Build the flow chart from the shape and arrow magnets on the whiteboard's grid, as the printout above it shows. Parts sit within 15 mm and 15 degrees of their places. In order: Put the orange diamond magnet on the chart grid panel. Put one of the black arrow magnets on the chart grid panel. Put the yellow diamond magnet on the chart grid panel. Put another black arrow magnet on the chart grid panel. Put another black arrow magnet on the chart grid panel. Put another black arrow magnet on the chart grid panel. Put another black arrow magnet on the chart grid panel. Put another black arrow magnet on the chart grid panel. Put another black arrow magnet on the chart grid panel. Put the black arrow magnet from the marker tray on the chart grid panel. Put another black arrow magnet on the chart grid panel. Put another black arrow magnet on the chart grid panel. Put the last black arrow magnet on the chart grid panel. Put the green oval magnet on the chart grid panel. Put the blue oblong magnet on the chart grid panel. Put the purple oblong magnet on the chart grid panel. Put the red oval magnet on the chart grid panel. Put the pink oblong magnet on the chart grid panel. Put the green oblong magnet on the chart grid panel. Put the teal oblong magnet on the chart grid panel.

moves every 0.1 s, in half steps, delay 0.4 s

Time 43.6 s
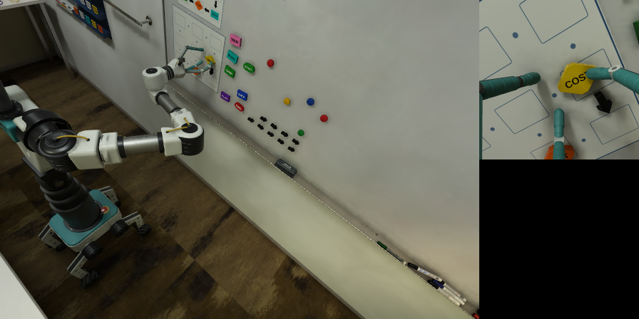C553 R489669520568499574537587467067t500465699i542524698m469518700e486668389

R515498495i494497501
Ri496498501
Ri498499501
Ri498499501
hold
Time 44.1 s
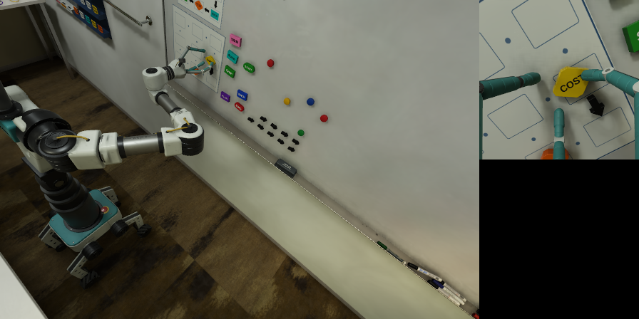C553 R491668518571499571536587465060t500465699i534519700m469518700e486668389

R503500506
R503500508i499500501
R506500509
R506498513
R508496513
R473472472
R409434400e510466452
R353402331503498504500t500502500i498498500m502499500e512456439
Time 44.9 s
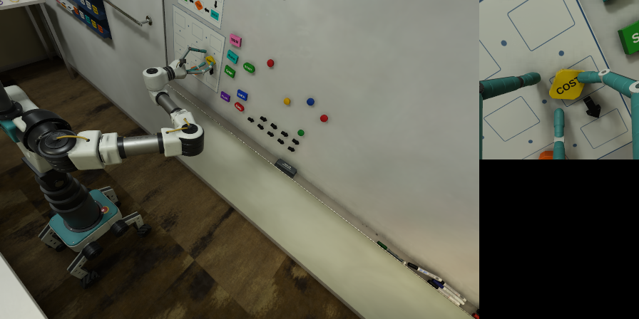C553 R492668517571499570536587465058t500465699i531517699m469518700e486668389

R375422329524502520500t500508500i494496499m507496500e510482443
R449476381546508543500t500512500i490494499m511494500
R524528441568514561500t500512500i489494500m511494500
R557550468579516569500t500502499i497498499m503498499
R560552471585516570500t500506498i491495497m508495497
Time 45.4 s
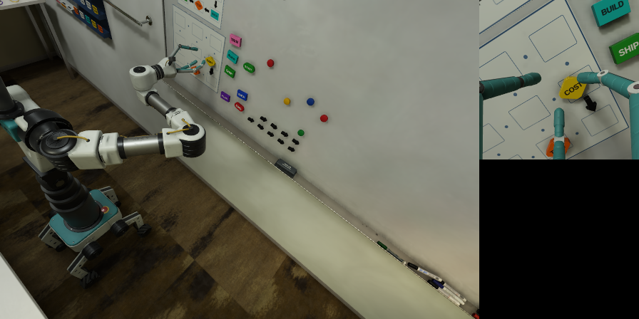C553 R478659502570499571535587466055t500466699i529517700m470517700e487664384

R560552471589516568500t500504500i497498500m503498500e499586462
R562552473591514567500t500504500i495497499m505497499
R563552475591514565500t500507498i490494497m510494497
R563552475592514563500t500499501i501500501m499501501
R563552475592514561500t500502500i497499500m502499500e487572462
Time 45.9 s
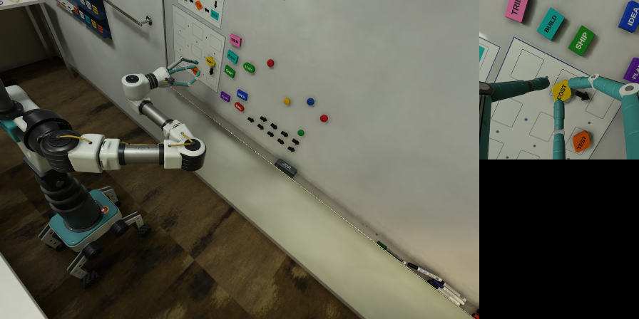C553 R483664489576499565492599510024t500480698i516509698m484509698e488675378

R563552475595514558500t500496502i506504503m494504503e487566462
R563550475597514556500t500498501
R563552475597512554500m496502501
R563550475598512552500i502501500
R562552473600512550500e478558467
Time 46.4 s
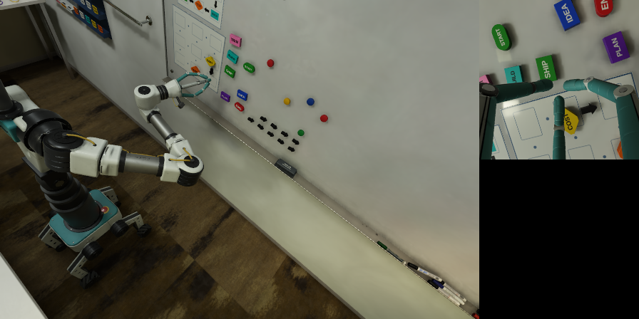C553 R497675483583498556457561566015t500484698i511507698m488507698e486691371

R562550473602512547500
R563552475601512545500
R565552475603512543500
R563552475603510543500e474554480
R563552475605510541500e473552482
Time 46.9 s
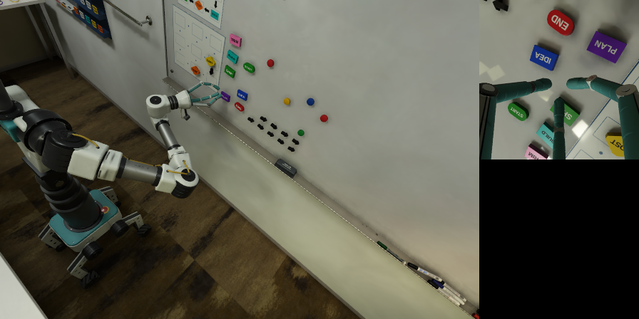C553 R511685477589497546454488588024t500482700i516509700m484509699e483704365

R563550475606510536500e471550487
R565550475605510534500e468552491
R565552475607510532500e467552496
R563552477607510530500e465552498
R561548475602510527500e466548502
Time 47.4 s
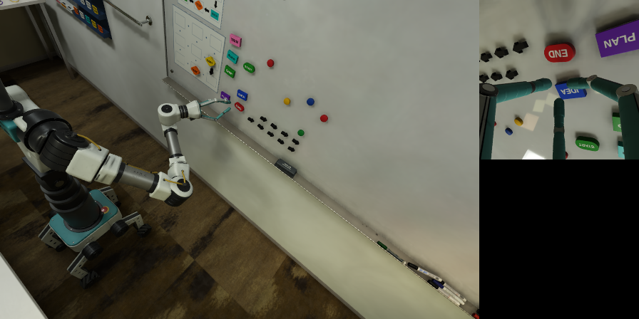C553 R525696472593496536475422557024t500482700i516509700m484509699e478715360

R555544478596508524500e467544506
R546536482580506518500e472536505
R534528486563506513500e479528506
R519516491540504507500
hold
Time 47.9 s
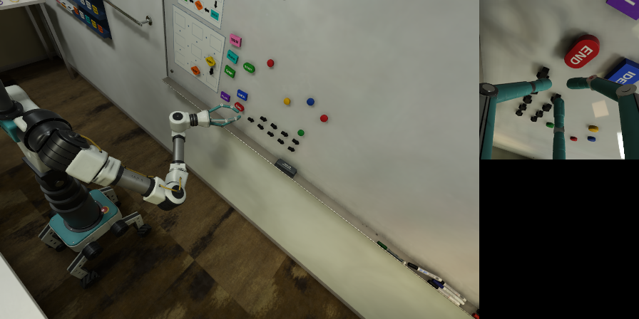C553 R538707467596495526498401490024t500482700i516509700m484509699e471726360

hold
hold
hold
R520496509500500502500
R539494515503500504500
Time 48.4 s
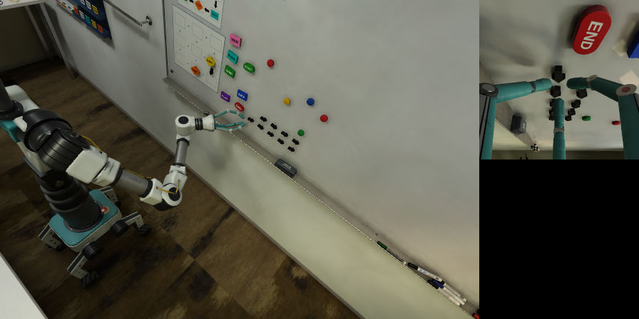C553 R545712464598495521505410456024t500482700i516509700m484509699e467731361

R546494520
R538494520
R523496514
R512496512
R506496509
hold
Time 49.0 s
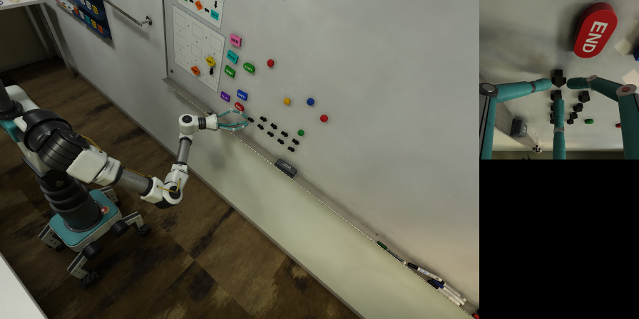C553 R549712466598496521506411455024t500482700i516509700m484509699e467731363

R501496506
hold
Rt500503500i497497500m504498500
hold
Rt500503501i497497500m504498500
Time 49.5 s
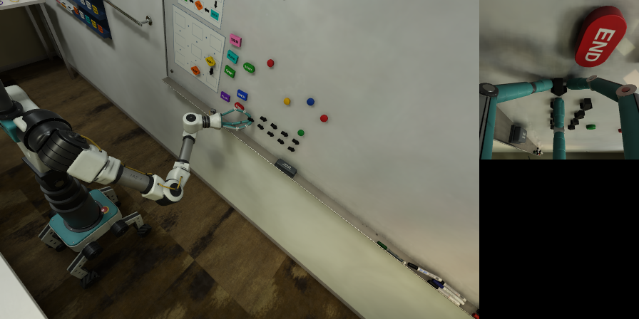C553 R553712468598496521506411455023t500483699i515510699m484509699e468730366

Rt500497501i497497500m504498500
Rm504498500
Rt500501500i498498499m502498499
Rt500506499i493496497m506496497
hold
R495496497t500506499
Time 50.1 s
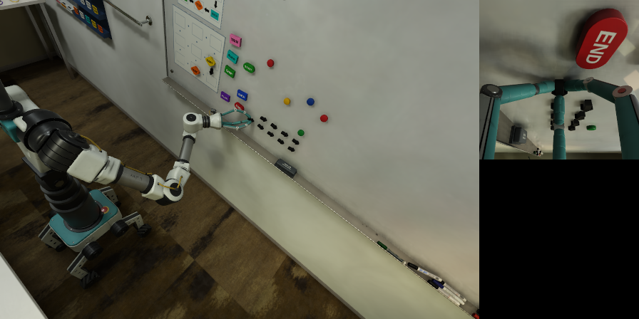C553 R553712469598496521506411455013t500488699i511507699m489507699e468730366

R490496490
R480496479i494495497
R470496469t500504498i496496498m499500500e502498463
R470496469i497495499m500500501
R480496479t500503499
Rt500502499i498495499
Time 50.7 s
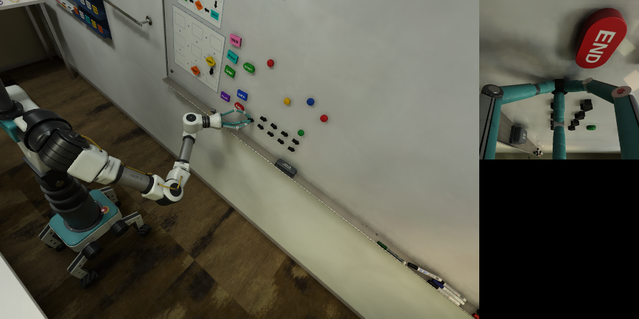C553 R553712468598496521506411455007t500488699i510507699m494503697e468731366

Rt500503499m500500499
Ri497495498m501500499
hold
R494494501m499501500
R477486508493496495500i498496499
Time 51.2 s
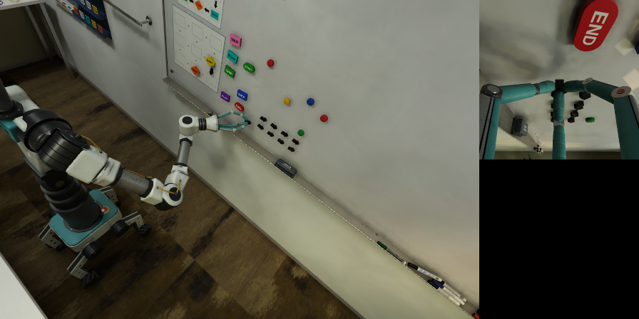C553 R549712464598496521506411455008t500488699i510507699m494503698e468730361

R455474520484492489500
R424456540470486479500
R402442556461484472500e512486508
R390432570455482465500e513482518
R388430578453482462500e515480528
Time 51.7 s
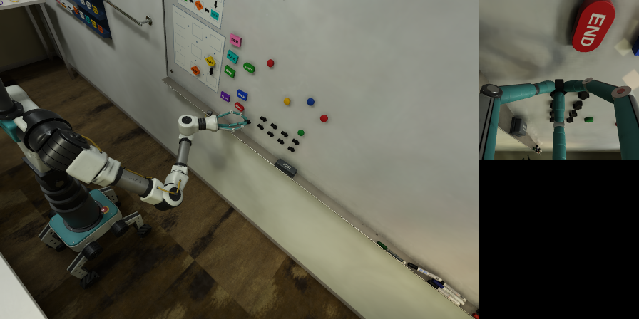C553 R547711464597495522506410456008t500488699i510507699m493504697e468730361

R389430582454484459500e512482536
R389430586454486457500e512482545
R392430588456488455500e513482549
R393428588457488453500e511480553
R393428588459490450500e510478555
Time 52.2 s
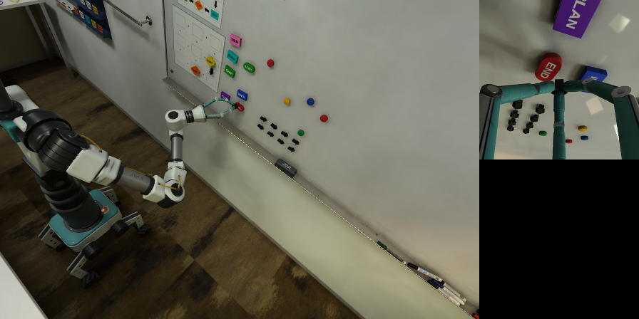C553 R528699477592483536489402482008t500488699i510507699m493504697e469728363

R393428588461492450500e508474559
R393428588462494448500e507472564
R395430587464496447500e507468566
R398430591466498447500e504466570
R400430592470500444500e503462575
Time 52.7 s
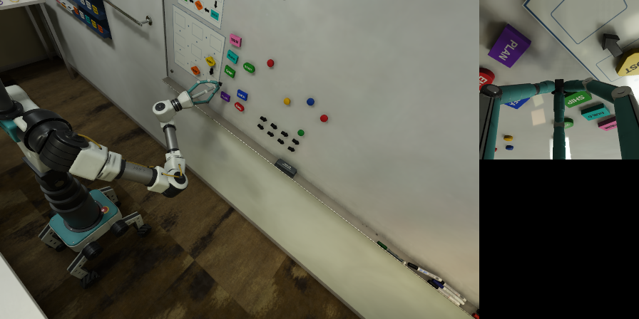C553 R506684495581468550459409509008t500488699i510507699m493504697e471725374

R409432593472502446500i497495498m501499500e499460575
R422438591477502449500t500504499i497494498e498460571
R439448580481502459500t500505499i496494498m502499500e496462560
R456460564486502468500t500503500i498495499m500500501e498468547
R482474548491502481500t500503499
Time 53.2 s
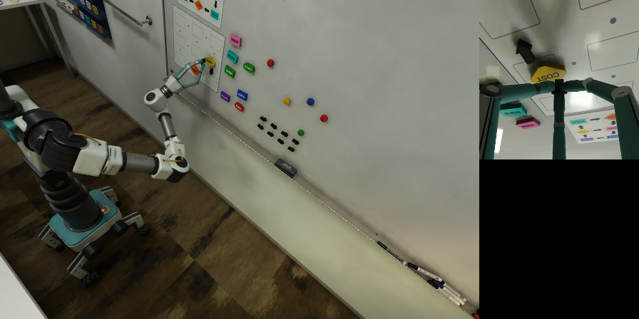C553 R484669514565454560429435527008t500488699i510507699m493504697e472719389

R503486538
R513494528496500499500
R511494518496498503500i498497499
R506496511491498508500t500501500i499499500
R503498506484500515500t500499500i500501500
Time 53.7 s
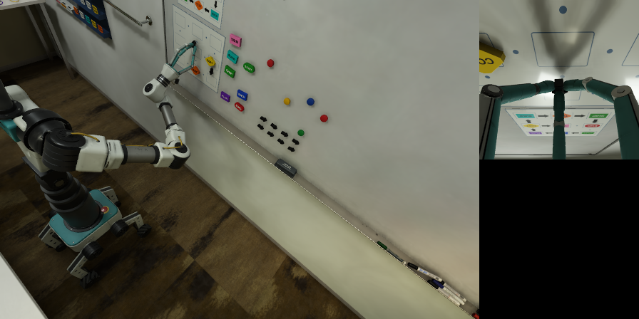C553 R474661529554446564416458535008t500488699i511506699m494504698e471712401

R500500502474500523500t500499500i501501500m499501500
R500504500465500531500t500498500i502501500e506488499
R498508498459500535500t500497500i503501500m499501500
R497512496458500536500t500494500i505502500m496502501
R496512499461500533500t500492500i507504500m491504501
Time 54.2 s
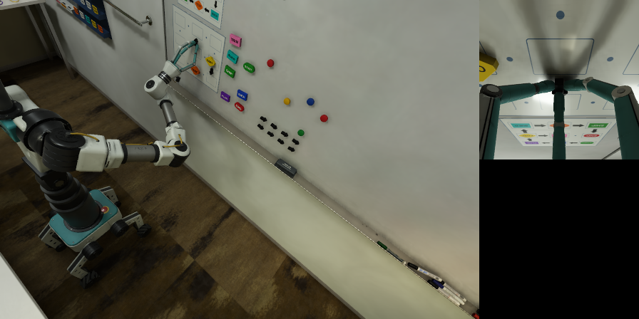C553 R475660532556451567418456537011t500487699i511507700m492505698e470711403

R496508499466500526500m492504501
R496502501477500518500m493503501
hold
Rm497502502
hold
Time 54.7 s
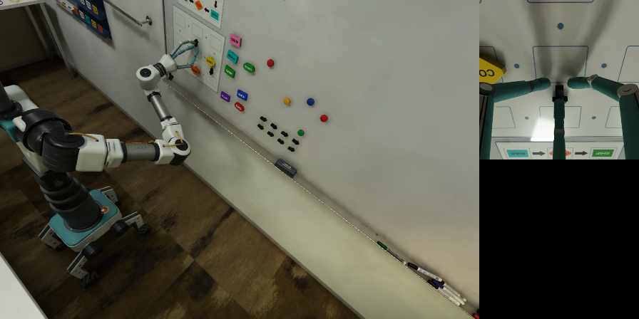C553 R475664531563483576428450549030t500478699i519511700m482511698e471708404

Rm499502502
hold
R503500506
R506500509m500502502
R508498511
R508498513
R473476474e508488497
R409438400e510482498
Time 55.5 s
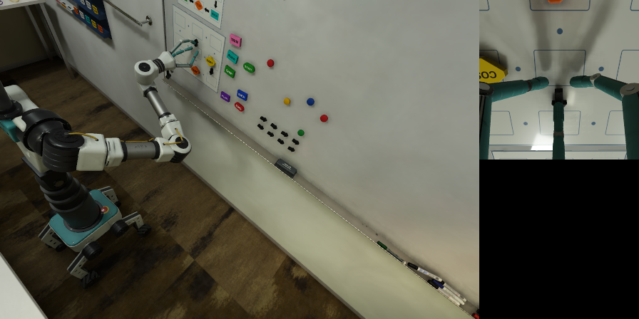C553 R475665531564492577431450552035t500477699i520512700m478512699e471706405

R355402334500502500500t500497500i502501500m497504502e506476509
R391424342504512497500t500492500i507504500m494503499e501488508
R480478408507526495500m495502499e498502500
R567530478509538492500
R606550512513542492500
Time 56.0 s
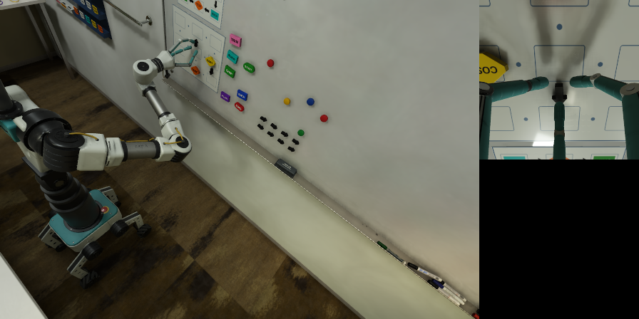C553 R472662528564493577431450552035t500477699i520512700m478513701e472705405

R606548516512540490500
R596546518513538492500
R580538515511530492500e494510503
R561528512509524494500
R538516506
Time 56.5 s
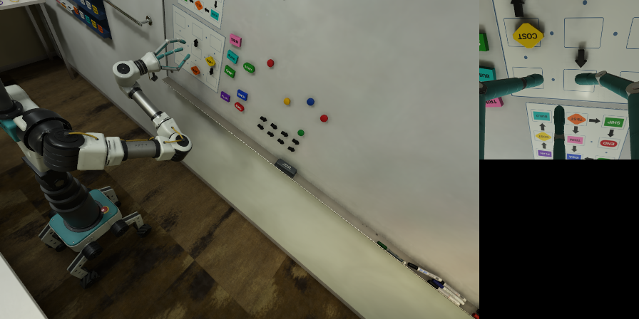C553 R468656509575487565438450561049t500469699i527516700m473516700e472705406

R517506503502508498500
hold
hold
hold
R512498512
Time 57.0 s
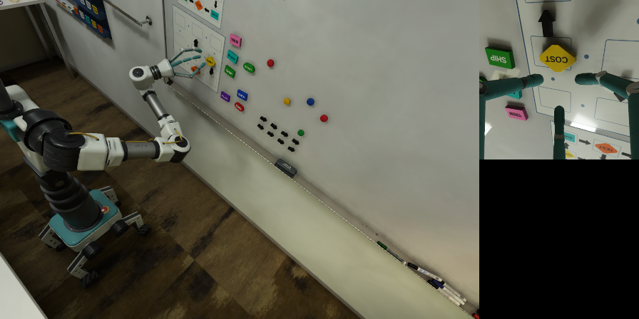C553 R485664511586479547449448569050t500469699i527516700m473516700e470708406

R524498522
R529498527
R522498523
R514498512
R509500503
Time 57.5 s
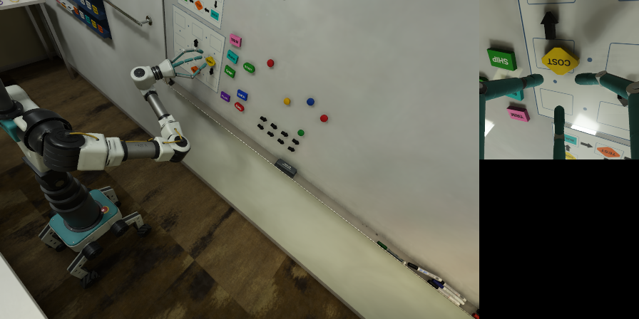C553 R487664511586479546450448569050t500469699i527516700m473516700e470708407

R506500497
R505500493
R505500493
R505500491
R505500491
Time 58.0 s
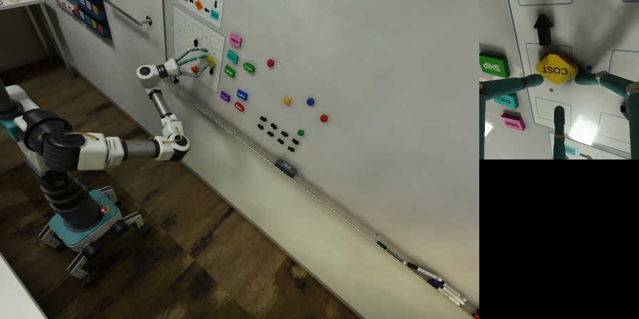C553 R492664515586479546450448569050t500469699i527516700m473516700e470707407

R507500491500500500500
R507500493i500497499
R507502493i499496499
R505502493
R503500493i499496500e506496489
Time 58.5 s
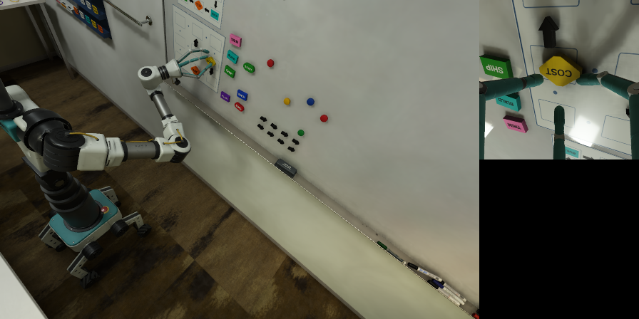C553 R493665514586479546450448569051t500469699i528518700m473516700e471707406

R499498496
R493496497i499496500
R484496493
R477498482
R466498467
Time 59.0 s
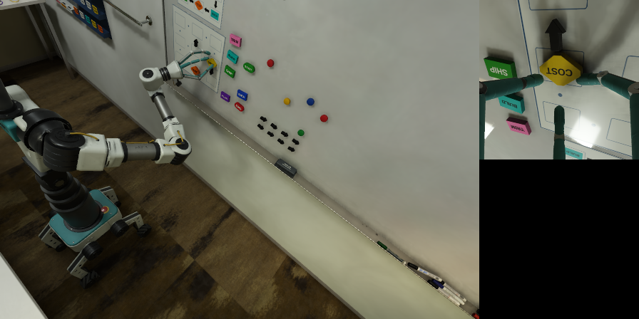C553 R495665513586479546450448569050t500469699i528517699m473516700e472707404

R462498458i499498500
R468496465i500501500
Ri500502500
hold
hold
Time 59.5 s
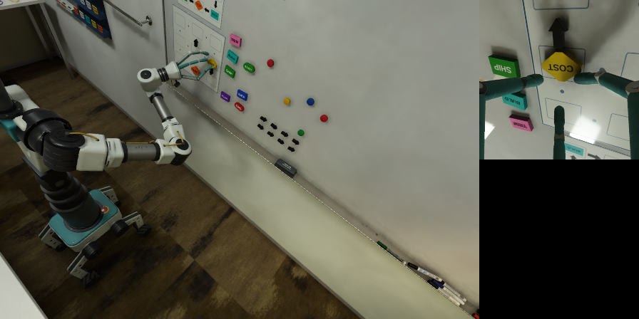C553 R492665510586479546450448569049t500469699i527514699m473516700e472708403

hold
hold
R516506485511500506500t500502500i498499500m503498499e507504481
R537518469523500514500t500508500i493496500m508495499e511514459
R571532443539500526500t500511500i490494500m511494500e514528431
R596544422552500531500t500501500i497499500m502498500e514538408
